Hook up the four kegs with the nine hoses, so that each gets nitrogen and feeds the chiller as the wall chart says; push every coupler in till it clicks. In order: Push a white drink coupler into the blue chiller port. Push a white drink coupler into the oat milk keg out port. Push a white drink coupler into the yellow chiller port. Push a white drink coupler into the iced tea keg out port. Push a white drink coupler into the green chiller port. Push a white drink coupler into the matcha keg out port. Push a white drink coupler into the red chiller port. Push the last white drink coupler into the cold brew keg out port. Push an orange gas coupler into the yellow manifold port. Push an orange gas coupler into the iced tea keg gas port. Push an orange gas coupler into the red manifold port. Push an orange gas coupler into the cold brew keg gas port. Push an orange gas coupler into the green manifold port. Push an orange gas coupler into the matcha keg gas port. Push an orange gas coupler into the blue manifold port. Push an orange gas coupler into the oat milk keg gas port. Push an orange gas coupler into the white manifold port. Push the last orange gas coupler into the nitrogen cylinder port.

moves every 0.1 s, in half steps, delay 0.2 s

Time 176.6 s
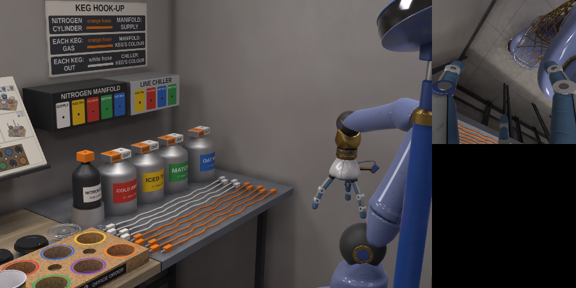C514 R598638619500600499457499410142t500418647i571541647m429541647e627556546

hold
R500496500
R500486500e500486500
R500472500e500470500
R500460500e500458500
R500450500e500456498
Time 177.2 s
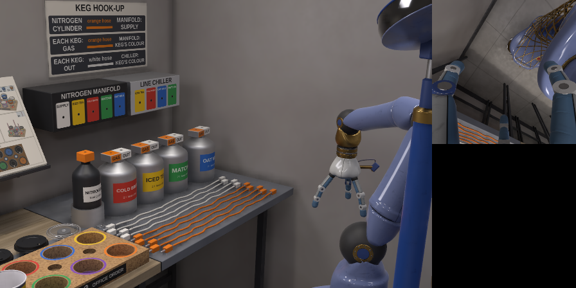C514 R598634619500600499457499410142t500418647i571541647m429541647e627553545

R500446500e500456498
R500448500e502458498
R500454500e500458500
R500460500e500458502
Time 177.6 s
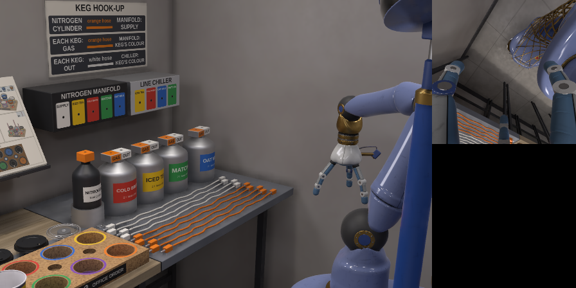C514 R598624619500600499457499410142t500418647i571541647m429541647e628544545

R500462500e500458502
R500460500e500458500
R500456500e500458500
R500458500e500458500
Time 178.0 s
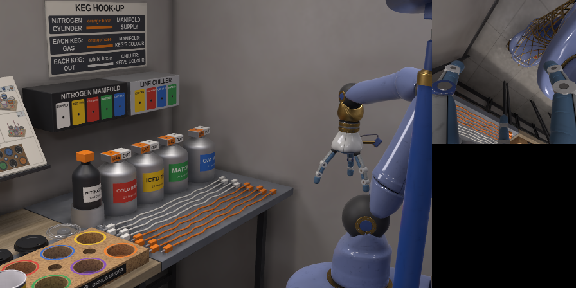C514 R598615619500600499457499410142t500418647i571541647m429541647e628536545

R500458500e500458500
R500458500e500458500
R500460500e500456502
R500468500e497454504
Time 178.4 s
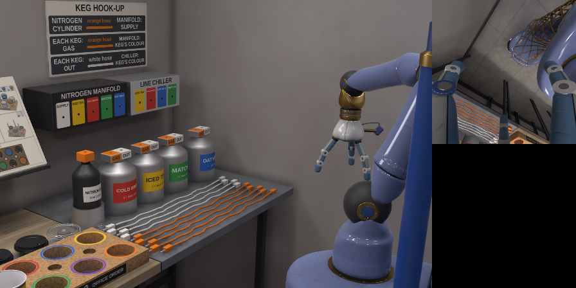C514 R598606619500600499457499410142t500418647i571541647m429541647e628527545

R500480500e498466502
hold
hold
hold
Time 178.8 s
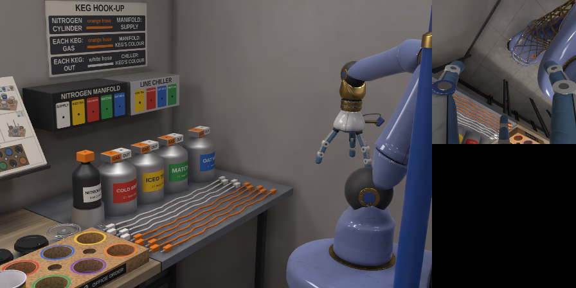C514 R598602619500600499457499410142t500418647i571541647m429541647e627520546

hold
hold
B503497499
B510492496
B519485492
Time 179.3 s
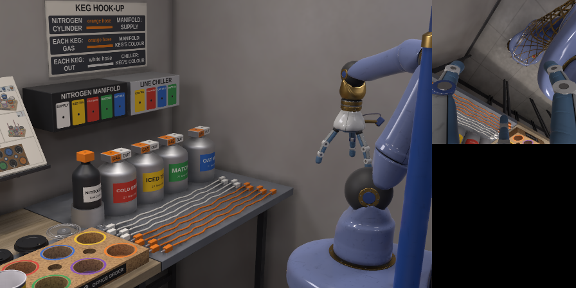C514 R598602619500600499457499410142t500418647i571541647m429541647e627520546

B527479489
B534472486
B539468483
B544464481
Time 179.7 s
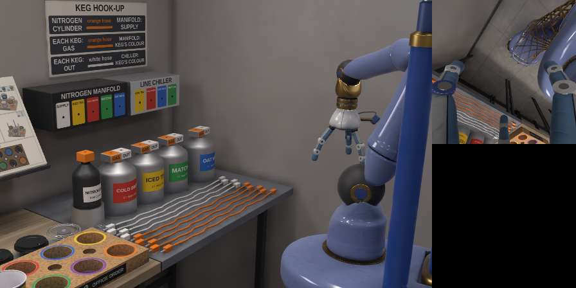C514 R595602629500600499455499411142t500418647i571541647m429541647e622520557

B548461480
R498498502 B550459480
B549459480
B546461480
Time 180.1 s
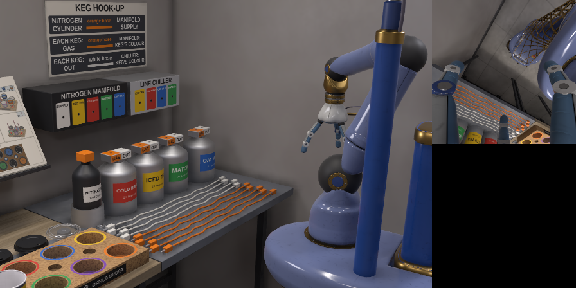C514 R590602652500600499450499414142t500418647i571541647m429541647e612520579

B543464481
B539469484
B533474487
B525480490
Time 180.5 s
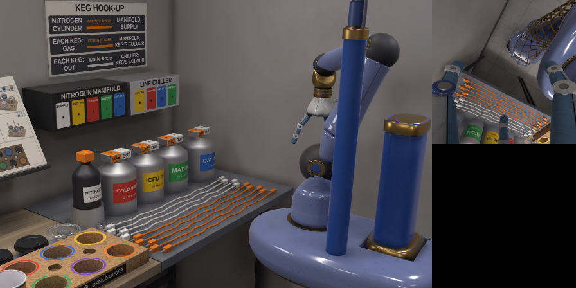C514 R587601675500600499445499416142t500418647i571541647m429541647e605520601

B517486493
B509493496
hold
hold
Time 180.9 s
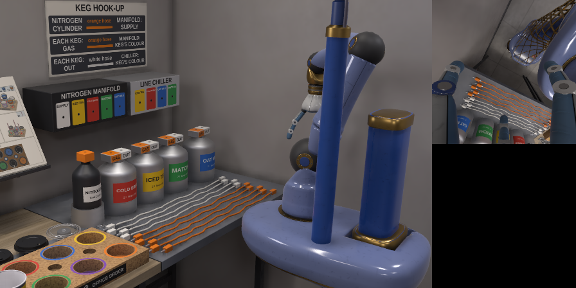C514 R585602687500600499443499418142t500418647i571541647m429541647e602520610

hold
hold
R477504492t500504500i496498500m504498500
R452510484t500510500i492495500m508495500
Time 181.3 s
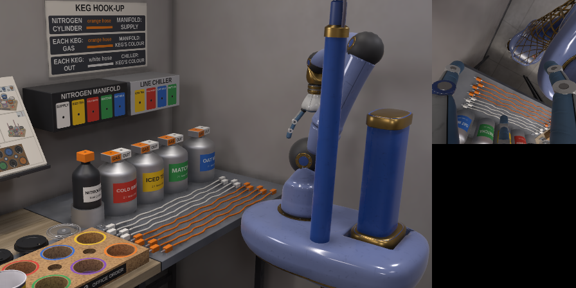C514 R585601687500600499443499418142t500418647i571541647m429541647e602520610

R429516476t500512500i490494500m510494500
R415520472t500510500i491495500m509495500
R410520469498502502500t500507500i491495500m509495500
R406520468495506503500t500506500i491495500m509495500
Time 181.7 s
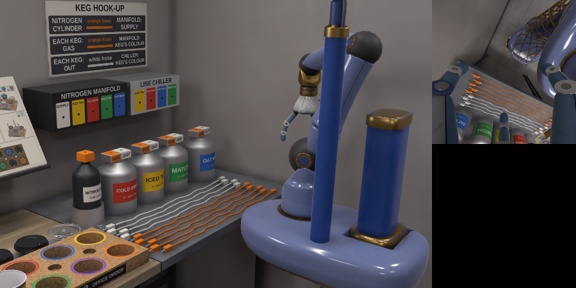C514 R574604683500600499443500418126t500429647i562535647m438535647e599519610

R406520470493510507500t500505500i491495500m509495500
R408522471492516509500t500506500i491495500m509495500
R408522471490518509500t500507500i491495500m509495500
R408520469489520508500t500508500i491494500m509494500
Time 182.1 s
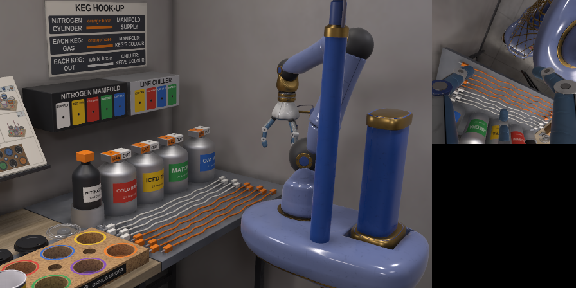C514 R555608677499600496438496421106t500437647i552530647m448530647e592517613

R406520470486522510500t500508500i490494500m510494500
R406520470484524510500t500508500i490494500m510494500
R408522471485524508500t500508500i490494500m510494500
R408520471485524508500t500508500i489494500m511494500
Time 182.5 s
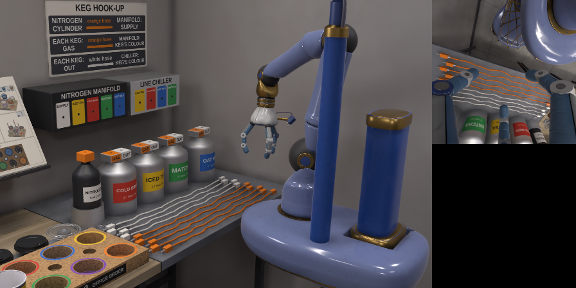C514 R536612670493599489428487432083t500446647i541523647m459523647e580514618

R408520471482526509500t500510500i489494500m511494500
R408520471481526507500t500512500i489494500m511494500
R408522471481526507500t500512500i489493500m512493500
R406522470481526507500t500513499i493496499m505497499
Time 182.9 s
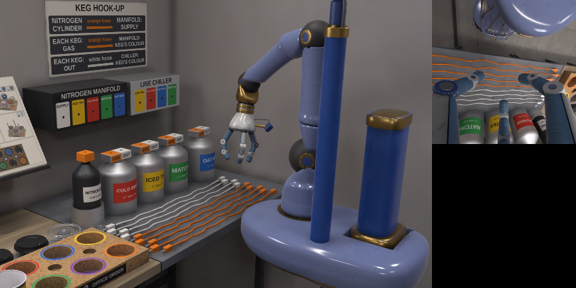C514 R516617664486597479417477449057t500456647i529517647m471517647e564514622

R408520471479526507500t500513499i494497499m506497499
R408520471479528505500t500513500i496498500
R407520473479526505500t500501500i496498499m505497499
R408520471479526505500t500505497i488493495m512493495
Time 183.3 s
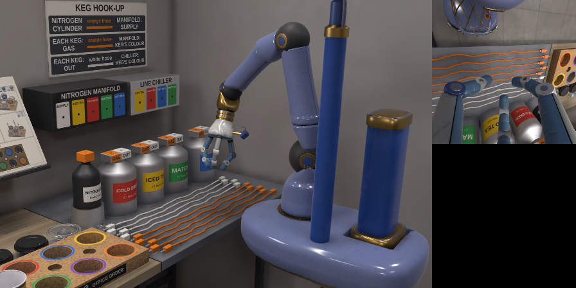C514 R497621657479593469410470468033t500472646i520512646m480512646e548517624

R408522471479526505500t500503500i499500500m501499500
R408522471481526507500t500507498i495497498m504498498
R408520471483526507500t500511497i491495495m508495496e443528501
R408520471483524507500t500500501i504502502m496502502
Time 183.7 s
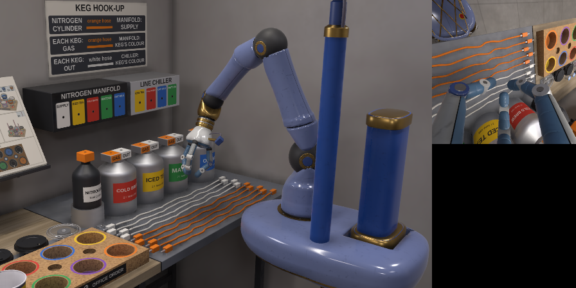C514 R477626651472587460407465490019t500478646i513508645m487508644e534522626

R408520471481522505500t500498502
R408520471481520505500t500495503i509505504
R408520471481520503500
R408520471481518503500
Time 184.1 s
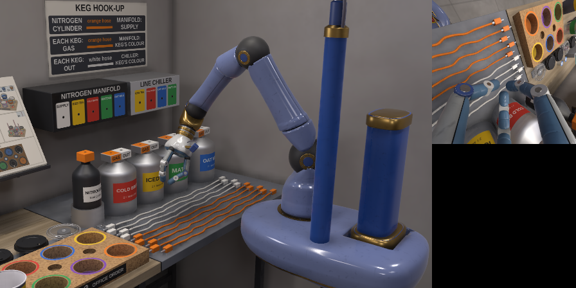C514 R458630645463581455407463510020t500481646i515509646m485509646e523529627

R407524473484516501500
R411532475486514502500
R420548481489510502500e442558505
R433564491493506503500e442564507
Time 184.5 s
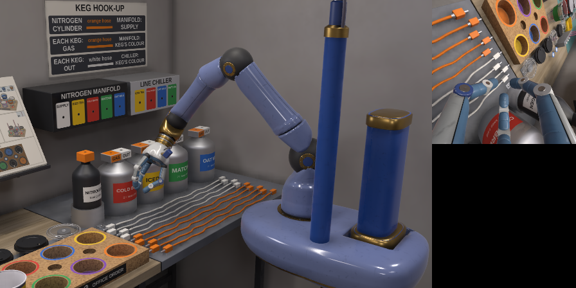C514 R439635638458575450409466525025t500480647i517510646m482510647e511538628

R451580500
R468586509
R482570511
R490546509
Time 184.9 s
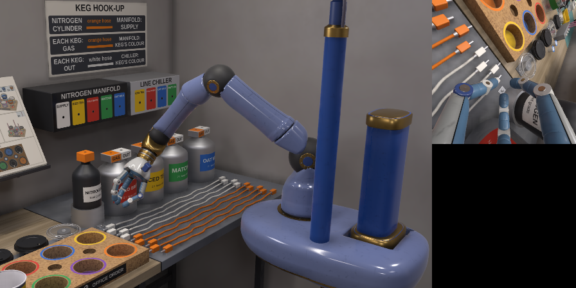C514 R426649636456573448410467529025t500479647i518510646m482510647e500552631

R497522506
hold
hold
hold
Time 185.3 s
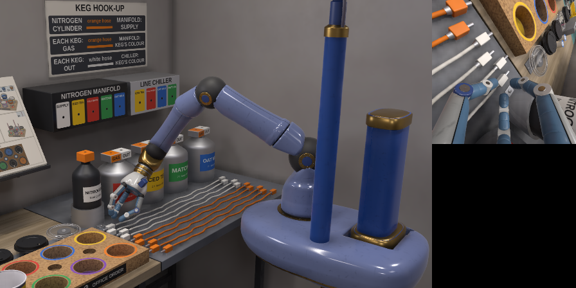C514 R424658638455573448411466529025t500479647i518510646m482510647e498556633

hold
hold
R500498500
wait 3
R493504495498500502500
R484508489495500503500
R480514485
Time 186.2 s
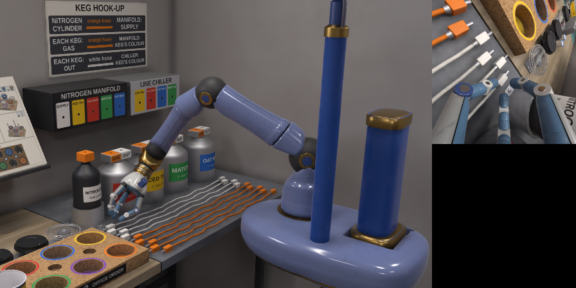C514 R424657638455573448411466529025t500479647i518510646m482510647e498557633

R482518485497498504500
R489520490
R495520495
R498514498
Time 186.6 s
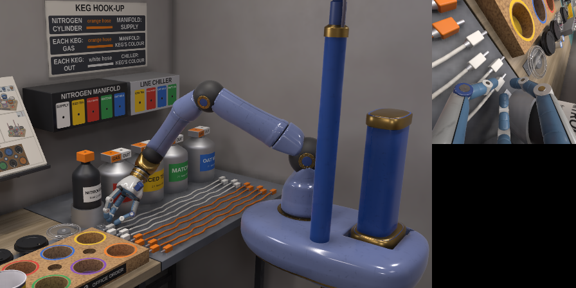C514 R420661635454571446411465529025t500479647i518510646m482510647e496561634

R500512500
R502510500
hold
R500506502
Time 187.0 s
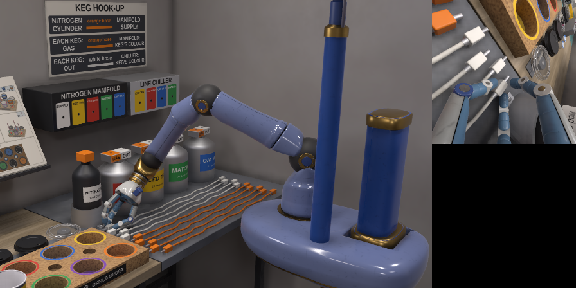C514 R420664634454570446411464529024t500481646i518510646m482510647e495562634

Rt500497501
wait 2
R500502502t500496501
R500500502t500496502
Rt500496502
Rt500499501i498499500m502499500
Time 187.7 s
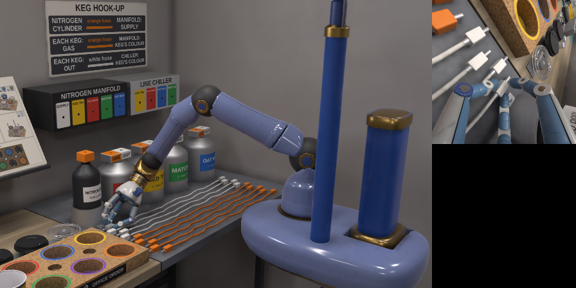C514 R420664634454570446411464529023t500481646i518510646m483510646e495563635

Rt500504501i496498500m504498500
hold
Rt500503499i496497498m505497498
Rt500509495i488493493m512492493
Rt500513493i483490490m518489489
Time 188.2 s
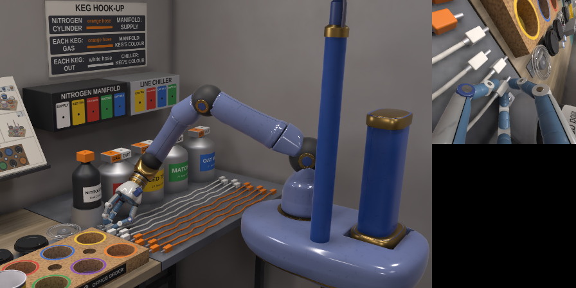C514 R420664634454570446411464529018t500484647i514509646m485509647e495562635

Rt500508496i492495496m510493494
Ri498499499m509492495
R500498500t500508496i497498498m511490493
R500492500m510490493
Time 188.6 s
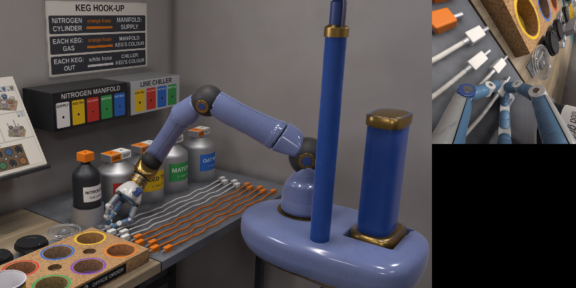C514 R420664634454570446411464529009t500485645i507504642m488509646e495562635

R500484500m511489493
R500472500t500509495i496498498m511489492e506482487
R500462500
R500460498m511489492
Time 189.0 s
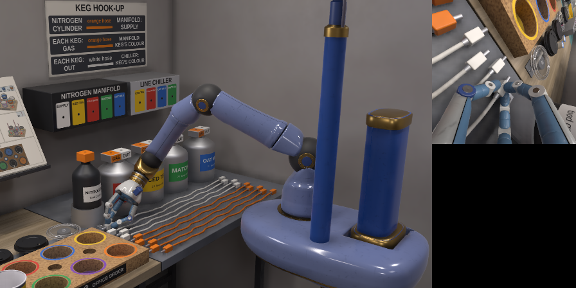C514 R420662634454570446411464529009t500485645i507504642m487509646e496560634

R502464500
R500470500
R500476500
R500484500m511488492
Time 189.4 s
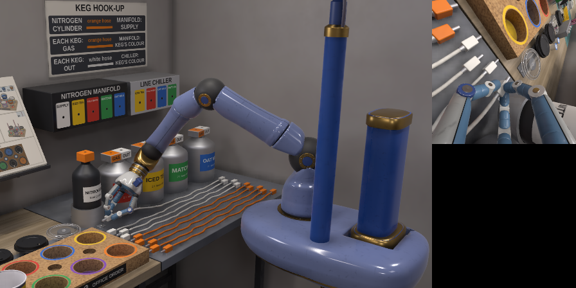C514 R420654634454570446411464529009t500485645i507504642m487508645e498556632

hold
hold
hold
R511478510
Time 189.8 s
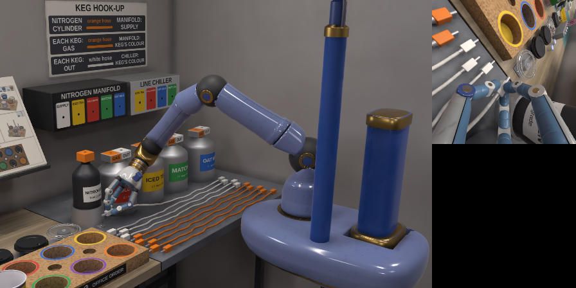C514 R420651634454570446411464529009t500485645i507504642m487508645e499555632

R523452522500502500500m510487492
R535426534503508496500t500511495i496498498m511487492
R542414541505512493500e545438483
R544408542506518491500t499513494i494497497m514486490
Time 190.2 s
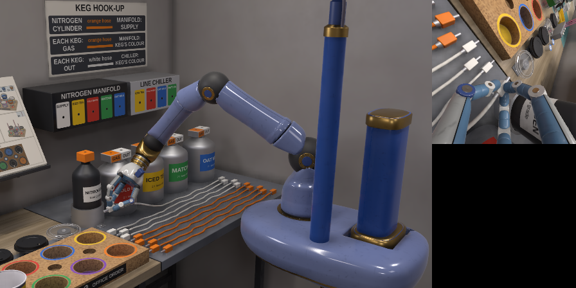C514 R423645637453570447412464531009t500484645i506503642m487508645e503548632

R544406542506524489500t499515492i493496495m516485488
R544404542506528489500i492496495m516484487
R544406544506530489500t499515492
R544406542506532491500t499515492i494496496
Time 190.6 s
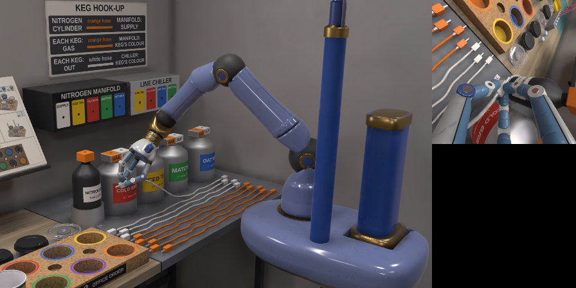C514 R432626646450575457415468542008t500485646i505503641m487507645e516534627

R546404542506534491500
R546404542506536491500
R544406544505538493500e571462473
R544410552505540495500t499516491i495497497m517484487
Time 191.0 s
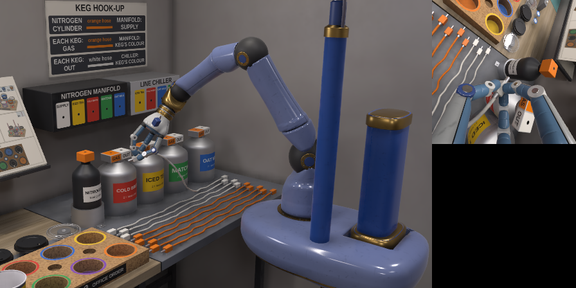C514 R442606656446580472426471560008t500484646i505503641m487507645e532523622

R545418560505540497500
R545436574504542499500
R542454588504542499500t499516491i496497498m517483487
R539474598502540498500
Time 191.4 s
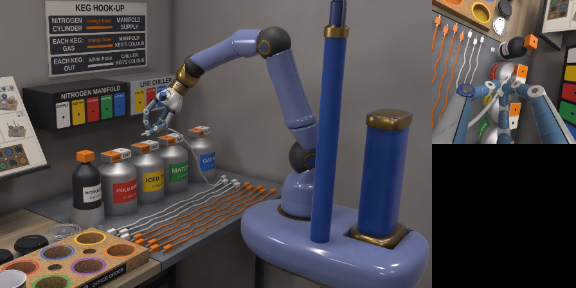C514 R450590666443582488442471576008t500485645i505503641m487507645e542518620

R538488601502540500500
R538494605502540502500t499514493i500500501m514484489
R536496603503540507500t499513494i502501502m512486490
R536498605503538509500t499515492i500500501m514484488e478508513
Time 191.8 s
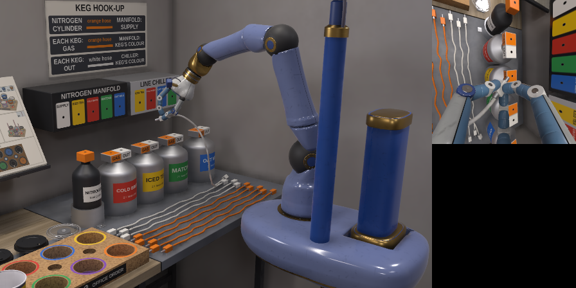C514 R459584688443581508470470590008t500484645i505503641m487507645e545517622

R536498605503536509500t499516491i497498499m516483487e473510516
R536498605504534511500t499517490i495497497m517483486e474512520
R538498605506532513500t499517490e477512527
R538498603505530517500t499516492e480514533
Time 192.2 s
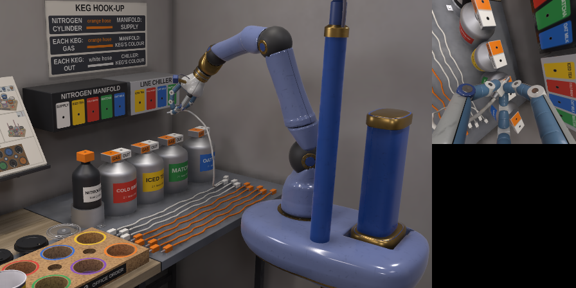C514 R467583711442578524497468595009t500485645i506503642m487507645e540520626

R536498605505528519500t499515492i496497497m516483487
R529500606507524519500
R517500606509520520500t499516491m517482486
R486500599508512515500t499516491i497497498
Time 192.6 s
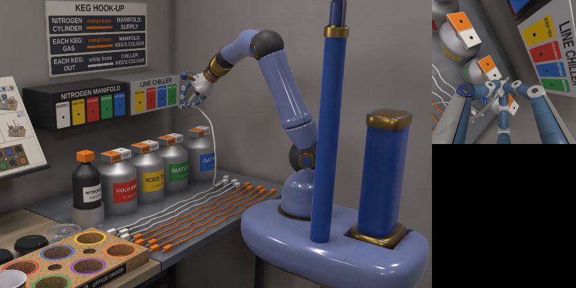C514 R474582733440570539520466592008t500485645i506503642m487507645e535523635

R455502590506504511500t499516491
R426508579t499515492
R416510565t499515492
R432510546t499515491e458558546
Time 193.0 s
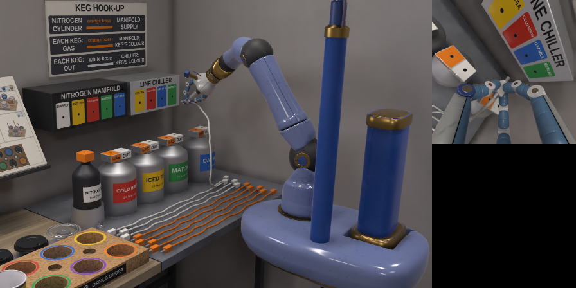C514 R470583754437563546530465589008t500485645i506503642m487507645e527534649

R455510527502500502500t499516491i498498498
R478504513t499516491
Rt499514493i501500500m514484489
Rt499511495i503501502m511487492
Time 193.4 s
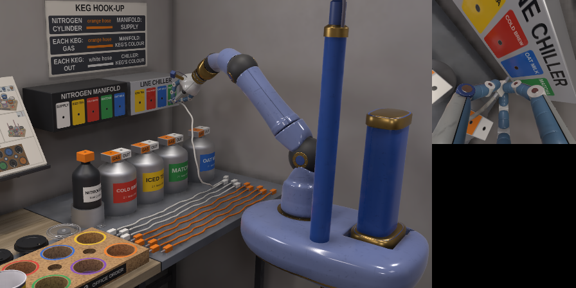C514 R457585762437563546530464589008t500484645i506503642m487507645e521543656

Rt499511494m512487491
R498500500t499513494
Rt499510496i496499498m510491494
Rt499507496i498500498m508493495
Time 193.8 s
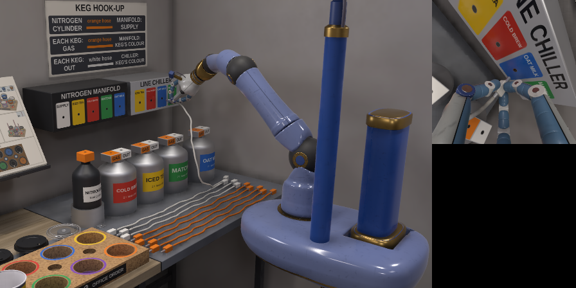C514 R457585763437562547530464588010t500484645i508504643m487507645e521543656

Rt499508496i498500499m508491495
Rt499510495i498499499m510489493
Rt499511495i497498498m511488492
Rt499511495
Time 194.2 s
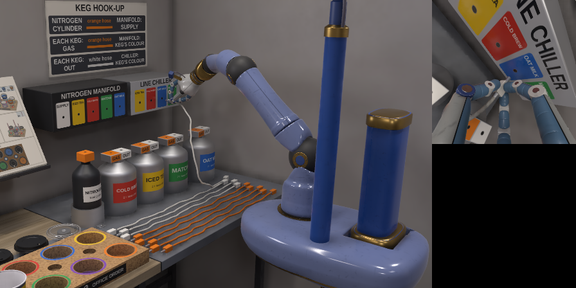C514 R457585763437562547530464588010t500484645i507504642m487508646e521543656

Rt499511494
Rt499511494i498498499
hold
R495494505500498500500
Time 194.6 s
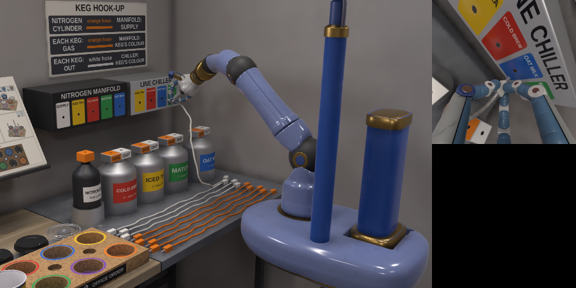C514 R457585763437562547530464588009t500484645i506503642m487507645e521543656

R488492510498496498500
R486492514496494497500
R486494510498494498500t499512495i500498500m511488492
R490496509
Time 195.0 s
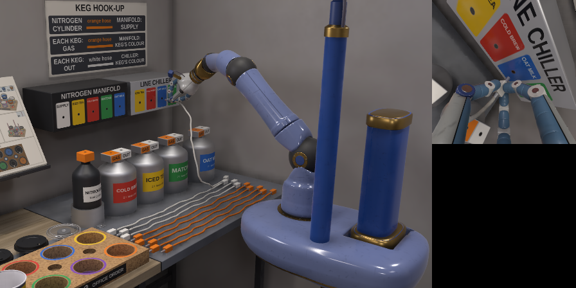C514 R456584764437563546529464589009t500484645i506503642m487507645e520544658

R493498505500498500500
hold
hold
hold
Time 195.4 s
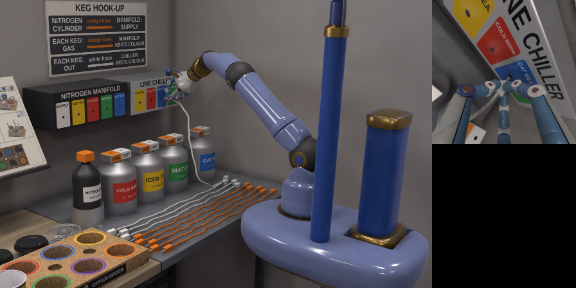C514 R453583765436564543526465590009t500485646i507502642m487508645e520548662

hold
hold
Rt499512493i499500499m512487491
hold
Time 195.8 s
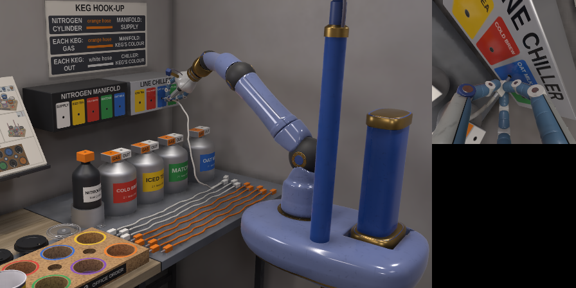C514 R453583765436564543526465590009t500485646i507502642m487508645e520548662

hold
hold
hold
hold
